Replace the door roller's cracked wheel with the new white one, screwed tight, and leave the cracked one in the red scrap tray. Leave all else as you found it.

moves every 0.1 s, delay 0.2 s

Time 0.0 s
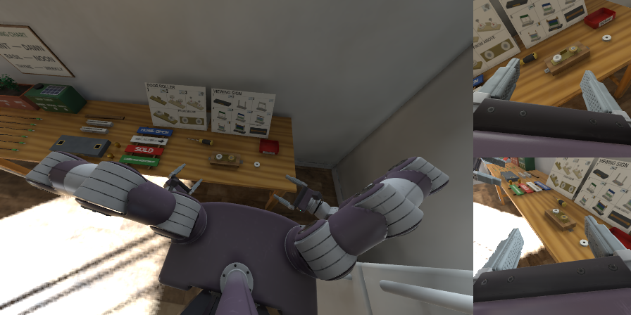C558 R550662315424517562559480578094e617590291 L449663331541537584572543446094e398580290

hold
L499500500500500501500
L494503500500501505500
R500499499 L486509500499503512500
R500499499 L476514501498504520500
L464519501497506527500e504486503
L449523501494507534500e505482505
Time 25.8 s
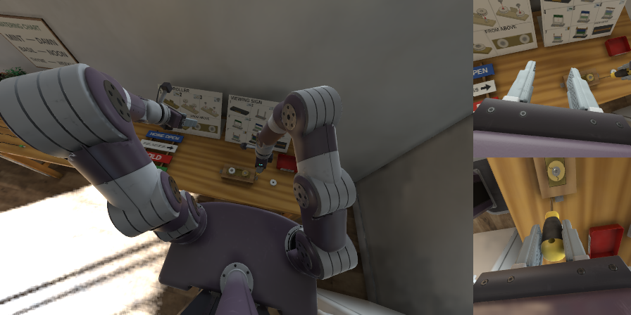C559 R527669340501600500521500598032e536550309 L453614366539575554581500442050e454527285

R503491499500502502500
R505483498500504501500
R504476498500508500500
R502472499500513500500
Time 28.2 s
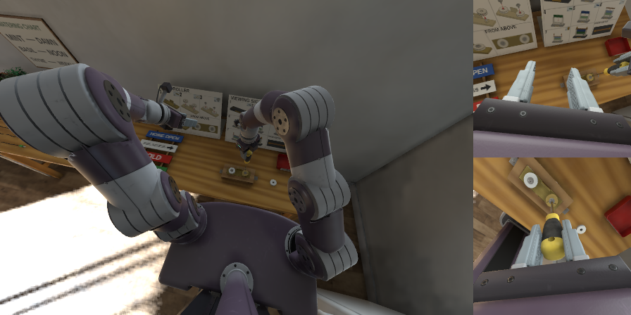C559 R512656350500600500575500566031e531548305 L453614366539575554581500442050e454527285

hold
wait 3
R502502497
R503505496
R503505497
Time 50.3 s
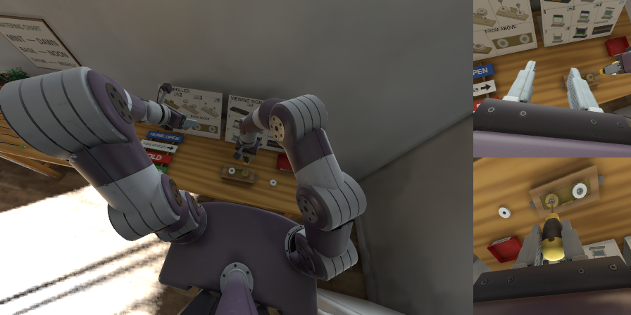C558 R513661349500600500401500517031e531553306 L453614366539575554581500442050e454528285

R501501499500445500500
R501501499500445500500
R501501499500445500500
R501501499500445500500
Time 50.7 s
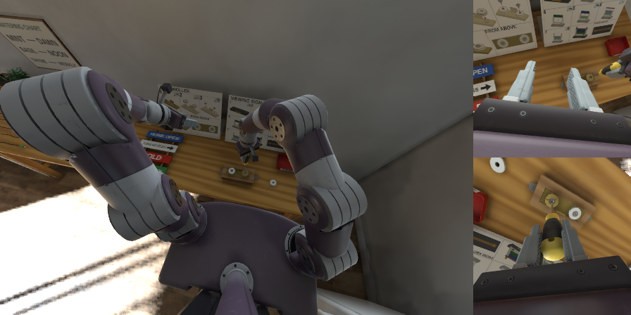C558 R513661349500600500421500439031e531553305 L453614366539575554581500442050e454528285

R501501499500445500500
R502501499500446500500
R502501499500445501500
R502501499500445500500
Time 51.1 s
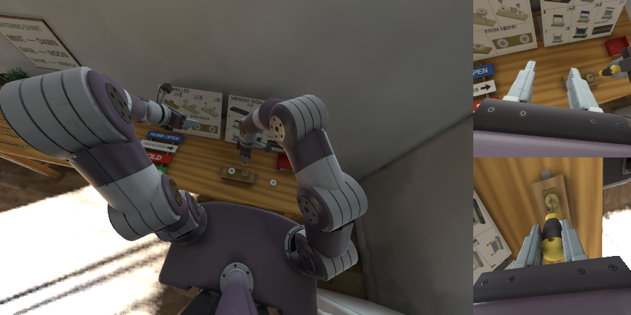C558 R513661348500600500491500400031e531552305 L453614366539575554581500442050e454528285

R501501499500445500500
R501501499500445500500
R501501499500445500500
R501501499500445500500
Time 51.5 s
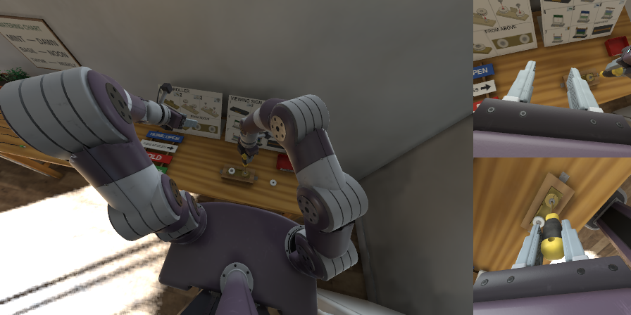C559 R513661349500600500567500426031e531552305 L453614366539575554581500442050e454528285

R501501499500445500500
R501501499500449500500
R501501499500468500500
hold
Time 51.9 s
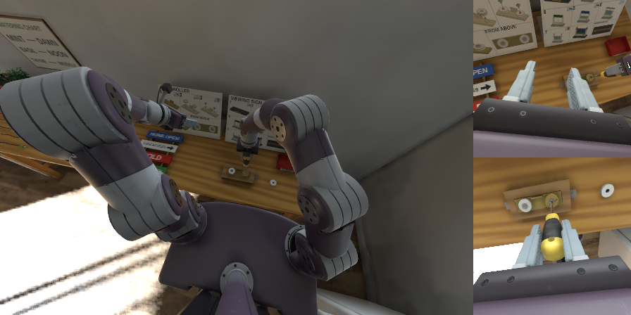C558 R513660349500600500600500497031e531552305 L453614366539575554581500442050e454528285

hold
R501501499
R501500499500500500500
R501497499500504500500
R501494499500511500500
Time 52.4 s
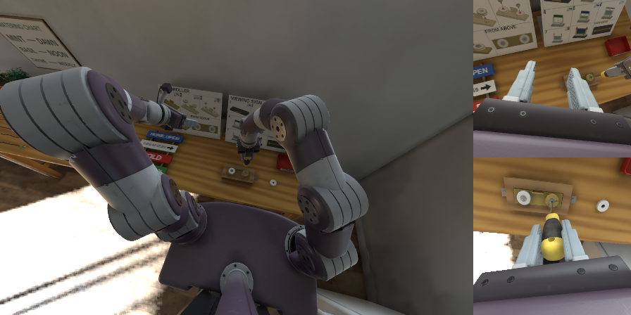C559 R513660349500600500600500507031e531552305 L453614366539575554581500442050e454528285

R501495499500528500500
R501497498500544500500
R500498498500551500500
R500499498501553500500
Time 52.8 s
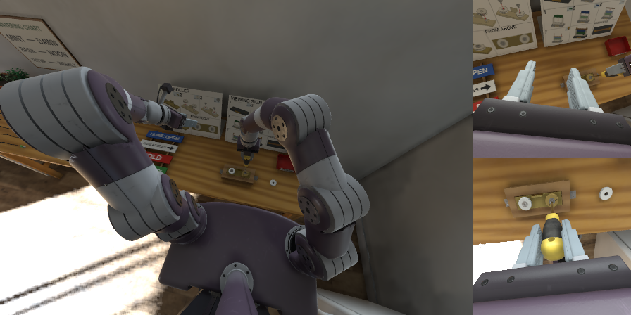C559 R513659349500600500594500466031e532552304 L453614366539575554581500442050e454528285

R500499498501553499500
R501499498500553500500
R501499499500553500500e499498503 Le500501500
R500499499500553500500
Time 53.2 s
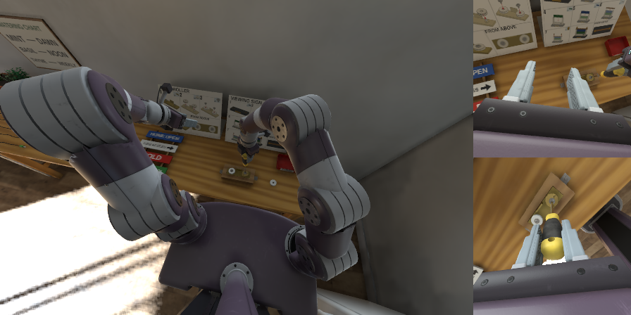C559 R513659348500600500540500409031e531552304 L453614366539575554581500442050e454528285

R500499498500553500500
R500499499501553500500
R500499499501553500500
R500499499500553500500
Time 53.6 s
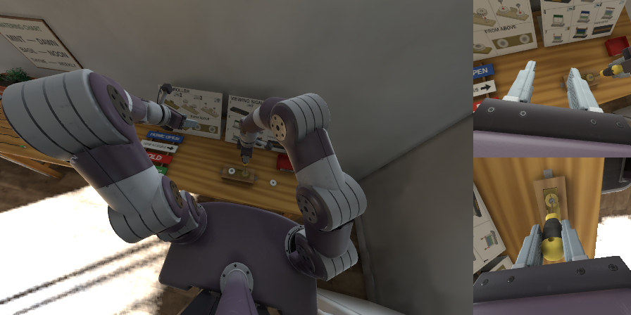C559 R513660348500600500461500408031e531552305 L453615366539575554581500442050e454529285

R501498499500553500500
R501499499500553500500
R500499499501553500500
R500499499501553500500
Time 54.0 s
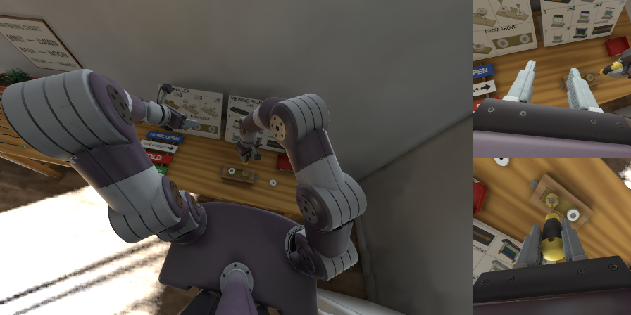C559 R513660349500600500406500465031e531552305 L453615366539575554581500442050e454529285

R501499499500553500500
R501499499500553500500
R501499499501553500500
R501499499501553500500
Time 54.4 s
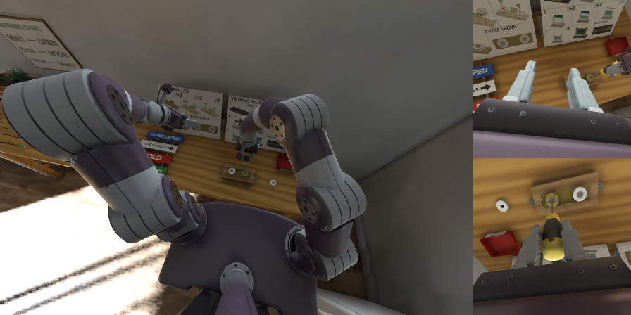C559 R513660349501600499410501544031e531552305 L453615366539575554581500442050e454529285

R501499499501553500500
R501499499501553500500
R501498499501553500500
R501499499501549500500
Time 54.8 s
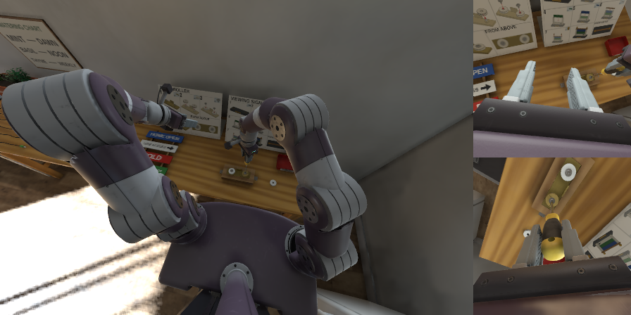C559 R513660349500600500470500595031e531552305 L453615366539575554581500442050e454529285

R501502499500530500500
R501505499500507500500
R501504499500479500500
R501501498500457500500
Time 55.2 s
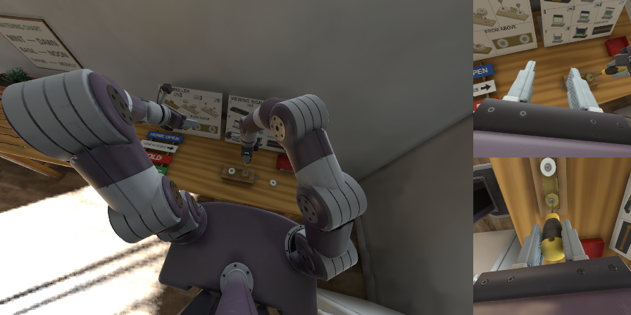C559 R513661349500600499515501599031e531553306 L453615366539575554581500442050e454529285

R501501498500448500500
R500501499500445500500
R500501499500445500500
R501501498500445500500
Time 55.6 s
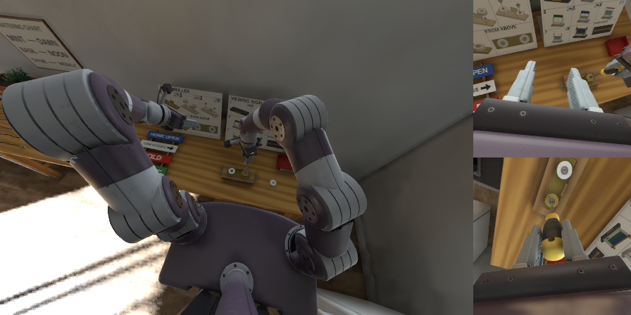C558 R513661349500600500446500584031e531553306 L453615366539575554581500442050e454529285

R501501498500445500500
R501501499500445500500
R501501499500445500500
R501501499500445500500
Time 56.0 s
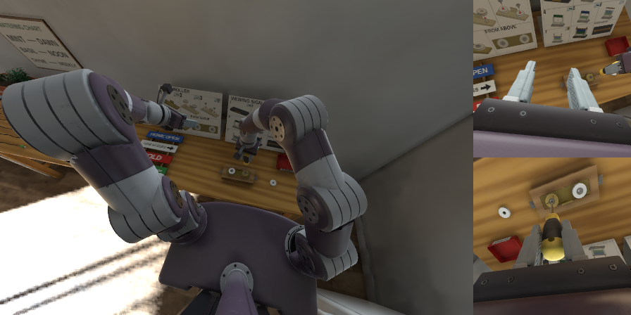C558 R513661349500600500401500517031e531553305 L453615366539575554581500442050e454529285

R501501499500445500500
R501501499500445500500
R501501499500446500500
R501501499500445500500
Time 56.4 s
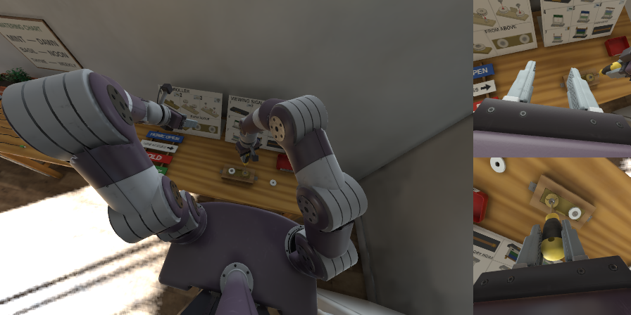C558 R513661349500600500421500439031e531553305 L453615366539575554581500442050e454529285

R501501499500445500500
R501501499500445500500
R502501499500445501500
R502501499500445501500
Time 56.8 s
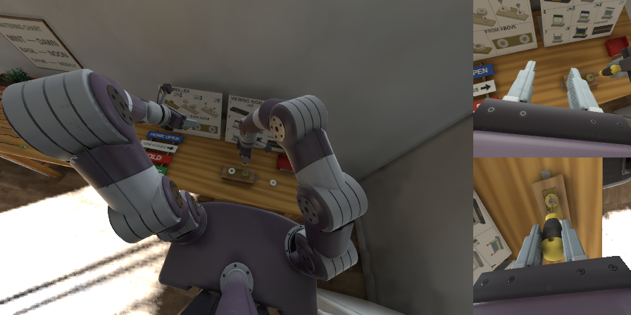C558 R513661349501600500491500400031e531553305 L453615366539575554581500442050e454529285

R501501499500446500500
R500501499500446500500
R501501499500445500500
R501501499500445500500
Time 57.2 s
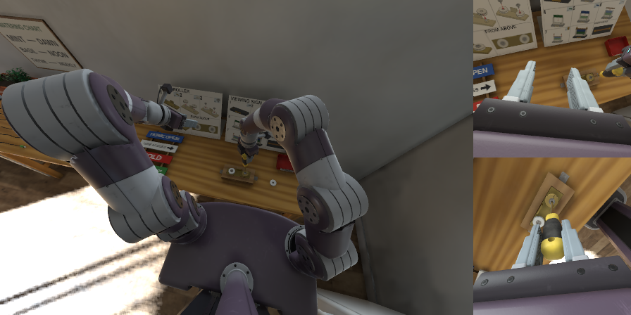C559 R513661349500600500567500426031e531553305 L453615366539575554581500442050e454529285

R501501499500445501500
R501501499500449500500
R501501499500468500500
hold
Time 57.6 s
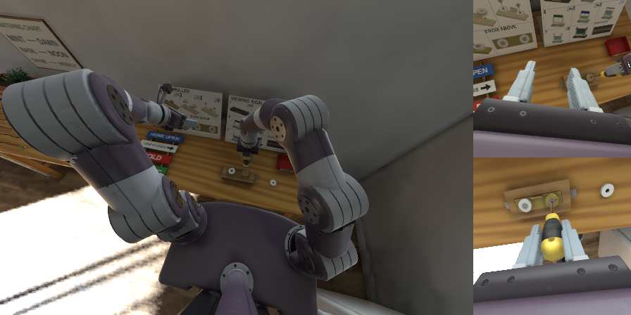C559 R513661349500600500600500497031e531553305 L453615366539575554581500442050e454529285

hold
hold
R501497498500504500500
R501494498500511500500
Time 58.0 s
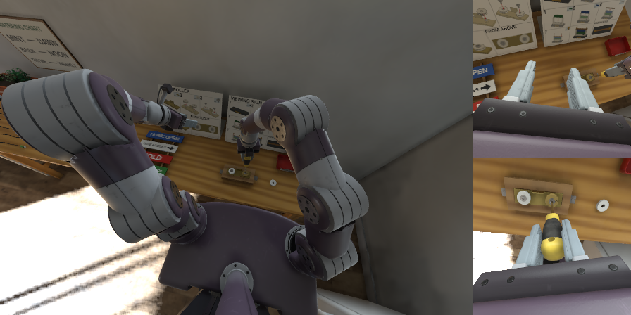C558 R513661349500600500600500507031e531553305 L453615366539575554581500442050e454529285

R500494499500528500500
R500497499501544500500
R501499498501551500500
R501499498500553500500
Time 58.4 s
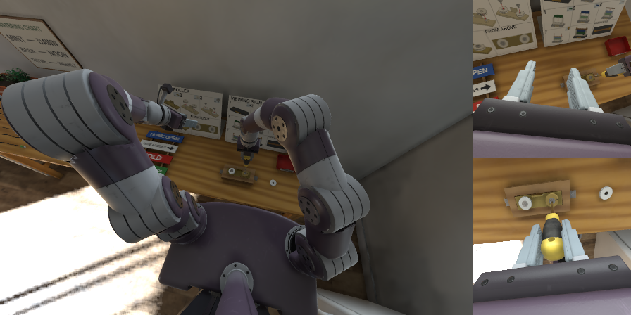C559 R513659349500600500594500466031e532552304 L453615366539575554581500442050e454529285

R500499498500553500500
R500499498500553500500
R500499499500553500500
R501499499500553500500
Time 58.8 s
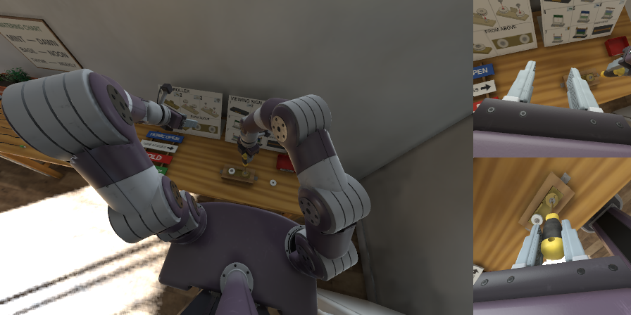C559 R513659348500600500541500409031e531552304 L453615366539575554581500442050e454529285

R501499498500553499500
R500499498500553500500
R500499499500553500500
R501499499500553500500
